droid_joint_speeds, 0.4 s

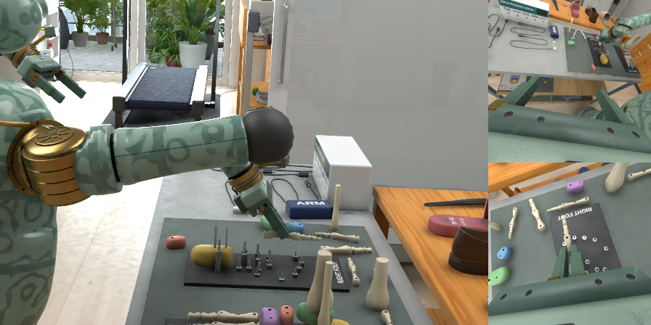R joints 117 45 -119 110 -150 103 86, 555 -309 93, 39 -44 -81, -75 -66 -1, 7. L joints 50 79 -16 115 -82 80 -47, 462 284 278, 37 -73 -57, -86 -51 9, 110. Torso joints 273. Base. Camera -525 -1144 635, 72 63 -28, 67 -74 6

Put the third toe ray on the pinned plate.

[-0.04, 0.15, -0.06, 0.10, -0.09, 0.06, 0.14, 1.00, 0.00, 0.00, 0.00, 0.00, 0.00, 0.00, 0.00, 0.00, 0.000, 0.000, 0.000, 0.000]
